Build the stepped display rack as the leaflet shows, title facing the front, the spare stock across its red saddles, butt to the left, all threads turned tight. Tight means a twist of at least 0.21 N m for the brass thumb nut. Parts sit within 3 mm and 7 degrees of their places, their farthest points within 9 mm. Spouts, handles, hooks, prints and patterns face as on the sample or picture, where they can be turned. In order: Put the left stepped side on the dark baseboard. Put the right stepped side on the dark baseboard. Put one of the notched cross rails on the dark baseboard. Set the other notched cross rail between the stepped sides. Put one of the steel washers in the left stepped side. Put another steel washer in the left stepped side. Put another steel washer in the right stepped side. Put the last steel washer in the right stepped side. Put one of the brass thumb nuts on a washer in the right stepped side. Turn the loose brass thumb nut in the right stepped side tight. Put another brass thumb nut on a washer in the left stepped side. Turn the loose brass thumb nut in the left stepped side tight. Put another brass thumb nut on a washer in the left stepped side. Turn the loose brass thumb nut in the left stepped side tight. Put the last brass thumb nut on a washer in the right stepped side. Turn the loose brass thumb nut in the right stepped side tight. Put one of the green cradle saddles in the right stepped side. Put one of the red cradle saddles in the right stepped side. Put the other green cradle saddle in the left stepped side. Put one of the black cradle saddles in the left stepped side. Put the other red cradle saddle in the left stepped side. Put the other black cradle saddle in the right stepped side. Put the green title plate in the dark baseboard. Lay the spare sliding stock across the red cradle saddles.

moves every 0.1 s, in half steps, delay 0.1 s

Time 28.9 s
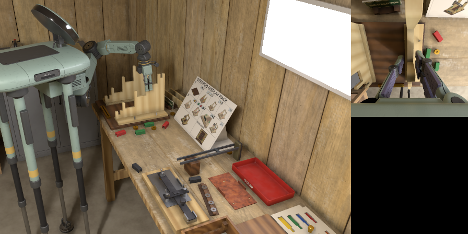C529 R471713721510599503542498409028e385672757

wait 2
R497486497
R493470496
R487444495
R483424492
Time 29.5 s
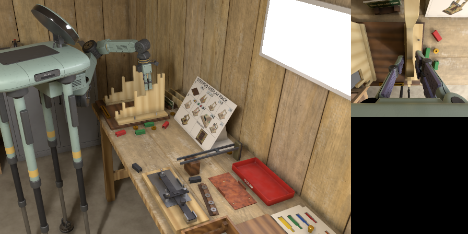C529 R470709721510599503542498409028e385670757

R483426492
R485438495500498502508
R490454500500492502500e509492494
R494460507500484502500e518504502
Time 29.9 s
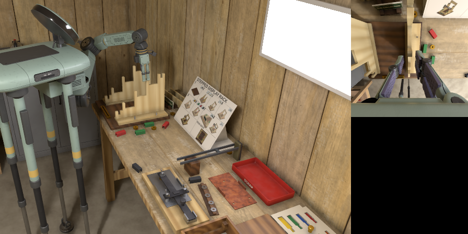C529 R467694719510599503543498410028e383664753

R498462526499474504500e511496496
R503462544497468505500
R508470559497464505500
R514482566497464505500
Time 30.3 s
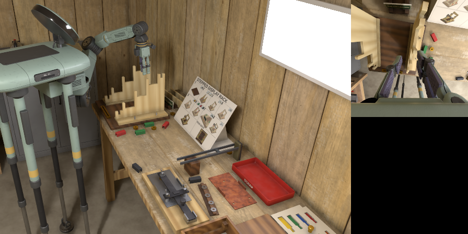C529 R466686725507600503558498418036e385663752

R522502568497464503500
R529516565497466503500
R534530562497466503500
R538540559497464503500
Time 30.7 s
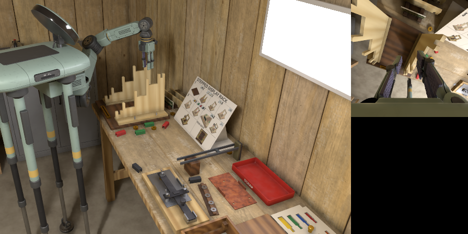C529 R470685739503600501578498437036e387662751

R541550556498464502500
R542556550498464502500
R543560546496464501500
R546562545496466501500
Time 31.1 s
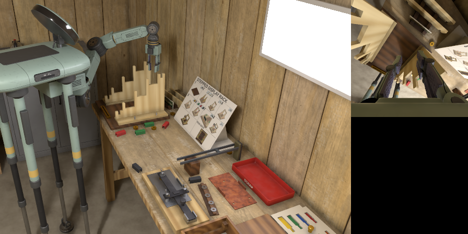C529 R479695751500600498592499460036e394665752

R545562540496466501500
R543560536496464501500
R542558534496464499500
R540556531496466499500
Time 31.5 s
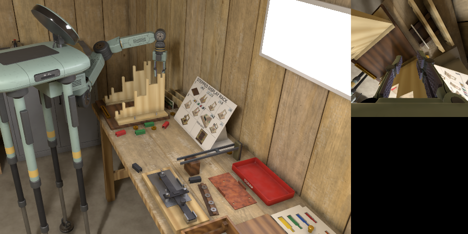C529 R488708760499600494599500486036e402671753

R539556529496464499500
R535550526496466499500
R528538520496472499500
R521528515498480500500
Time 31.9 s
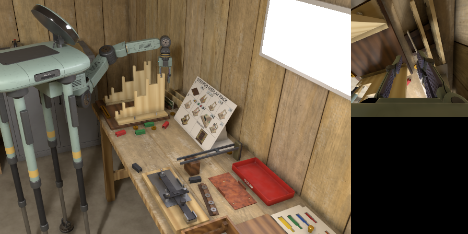C529 R496720767501600491599500512036e409677754

R510514508500490498500
hold
hold
R500500498500500500500
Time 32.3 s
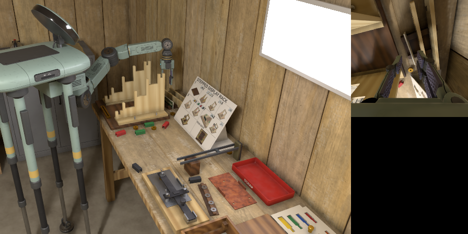C529 R499724769503599490598500522036e411680754

hold
R500500500 B500496500
B500488500
B501479499
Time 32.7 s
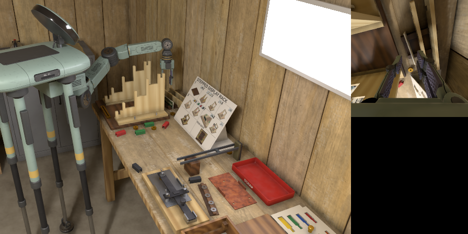C529 R499724769503599490598500522036e412680754

B502472499
B502467499
B502464499
B502463499
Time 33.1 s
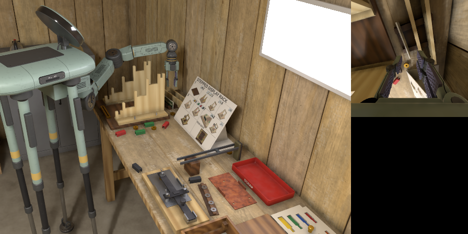C529 R508724761503599490598500522036e420680746

B502465499
B502468499
B502473499
B501480500
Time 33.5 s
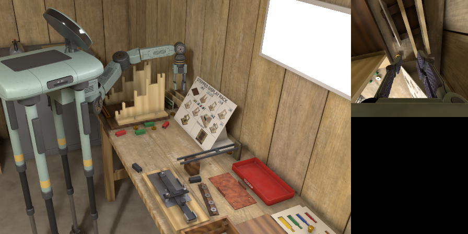C529 R520724750503599490598500521036e432680736

B501488500
hold
hold
hold
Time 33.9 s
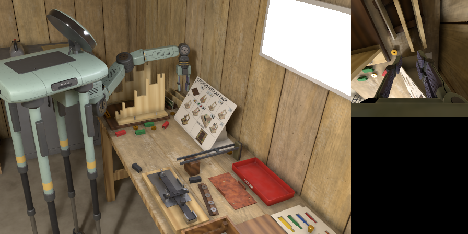C529 R525723746502599490598500521036e437679732

hold
hold
hold
hold
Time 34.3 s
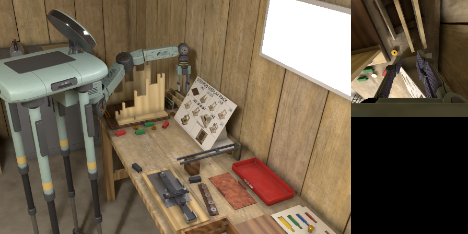C529 R525724746503599490598500521036e437680732

R507506508500494500500
R515516517498486500500
R525528534496478499500
R532538544496472499500
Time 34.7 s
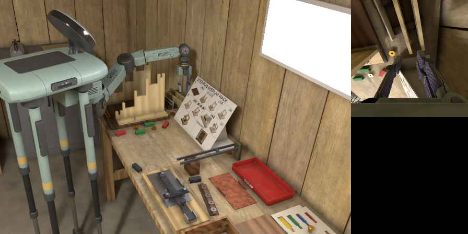C529 R527726749503599489596500528036e439681732

R534550544496468499500
R529554537497468497500
R517544524497476497500
R510532512498486498500
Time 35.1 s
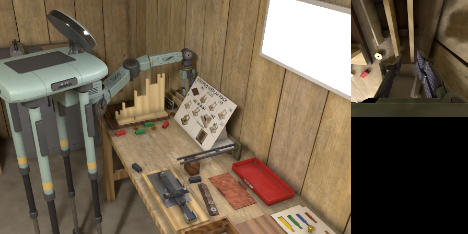C529 R533736757507599487587500549036e446688730

R503516505
hold
hold
hold
R494502511
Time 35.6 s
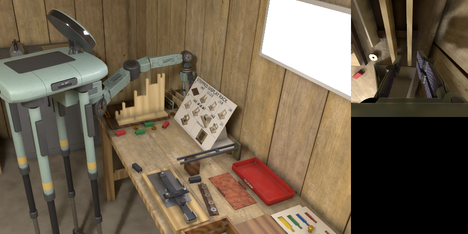C529 R534739758508599486586500552036e447690731

R487504524
R472510545
R462514561
R459518569
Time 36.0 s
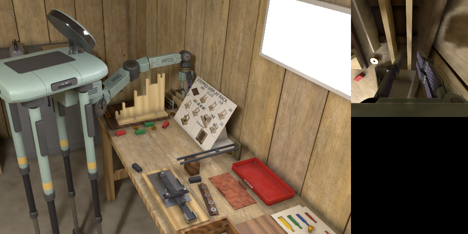C529 R531740763508599486586500552036e446691732

R464524562500500500486
R475542540
R488558518
R499554504
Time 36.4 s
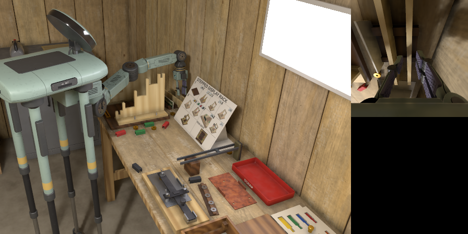C529 R523746776508599486585500552028e444695734

R502540500
R500528500
R498518500
R500510500
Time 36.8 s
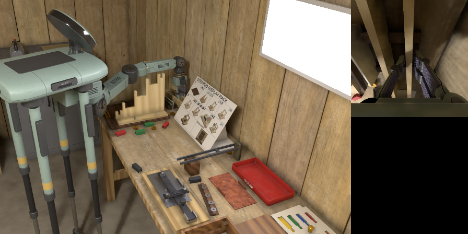C529 R523755776508599486586500552022e443699735

hold
hold
R500500500500500500478
hold
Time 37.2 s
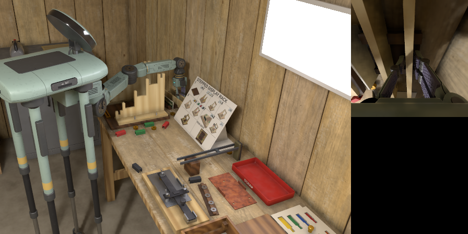C529 R523757776508599486586500552022e442700735

hold
hold
hold
hold
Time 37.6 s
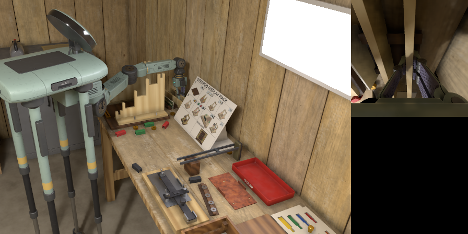C529 R523757776508599486586500552012e442700735

hold
hold
R500484500
R500470500
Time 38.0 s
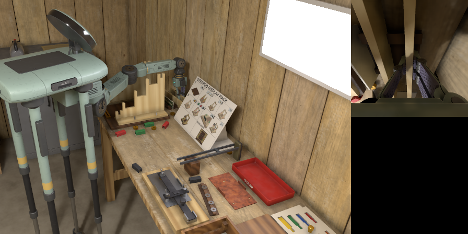C529 R523757776508599486586500552011e442700735

R500460500
R498456498
R498448498
R495440495
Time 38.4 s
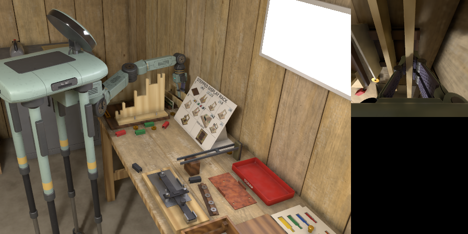C529 R523748776508599486586500552011e443696734

R491420492
R486406487
R483396482
R478398477
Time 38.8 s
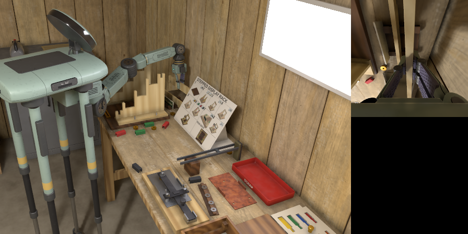C529 R521730774509599487585500552011e443688732

R471400471500502500500
R464402466
R457410460498502502500
R452414455498502502500
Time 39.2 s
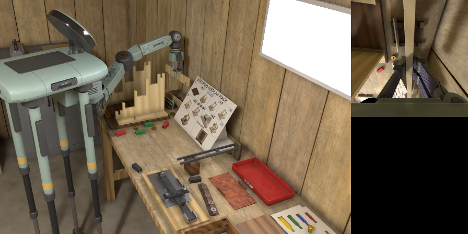C529 R514708767509599487586499551011e437677731

R447420450
R444426447498504500500
R438436444
R433444441e428478501
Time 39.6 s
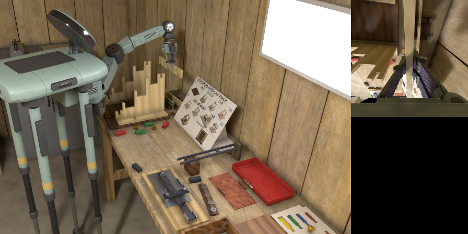C529 R503692756508599487587499549011e423666730

R426452437500502502500e422486502
R424462435e418488499
R420478434498502502500e419506507
R416492433e414518508
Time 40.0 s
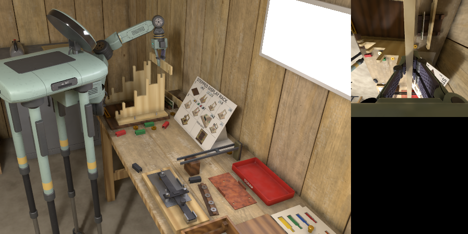C529 R487682742508599488587499548011e406662729

R413510438
R413522440
R414536445
R420546452
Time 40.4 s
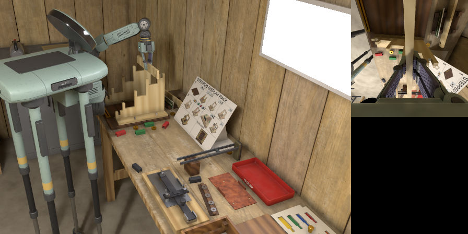C529 R468685729508599488588499548011e386665729

R421558457
R420562462
R421568469498498500500e409544476
R421572475e410550473
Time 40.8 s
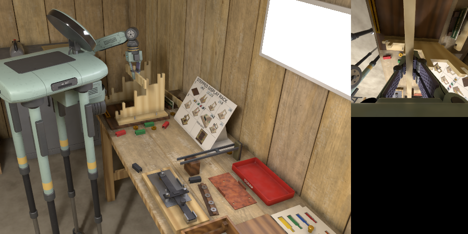C529 R451698720507599487588500548011e366672726

R423570486
R421570495e415550457
R417564513498502500500e411532436
R418548531e422508424
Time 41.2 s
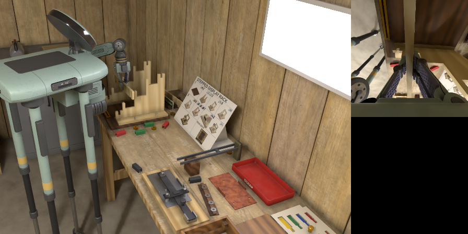C529 R434713717508599486587500549011e347683719

R419530552500504502500e440502434
R428514570500508502500e463494451
R437516583502508500500e482494470
R449528583502506500500e488510489
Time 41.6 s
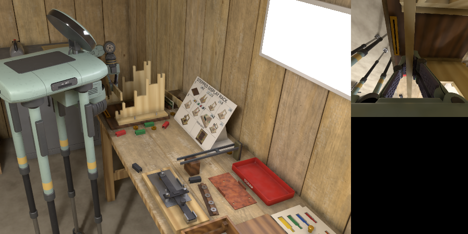C529 R417719730508599485589500545011e334685705

R468552563502504500500e495510497
R483572541e495502493
R493562521
R498540510502502500500
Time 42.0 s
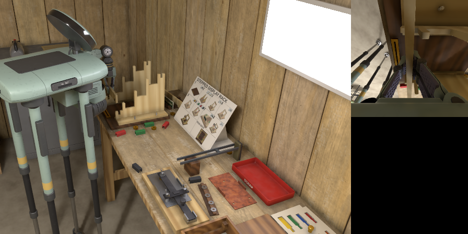C529 R411732742507599485590500543011e332686703

R501520504
hold
hold
hold
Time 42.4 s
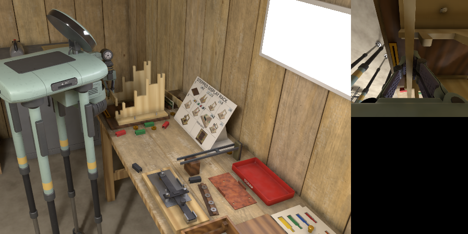C529 R411736742507599486591500542011e331688703

R504498489
R512500474500498500500
R520500453
R527502438
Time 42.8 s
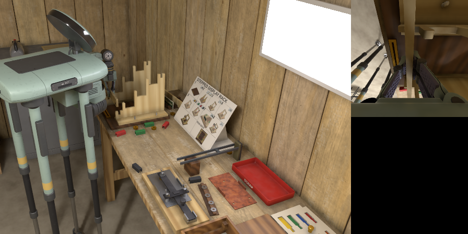C529 R413736739507599486590500543011e331688702

R525502442
R520502455
R509508475498498500500
R504514491
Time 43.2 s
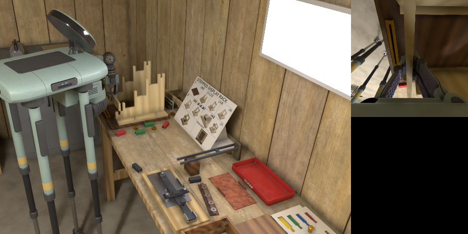C529 R417736727507599486590500543011e331686701

R500516500
R500514502
hold
R500502500
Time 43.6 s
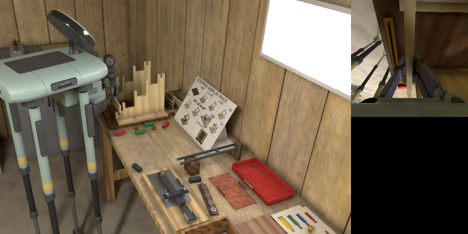C529 R418739727507599486590500543011e331687701

hold
hold
R500508500
R500514500
R500516500
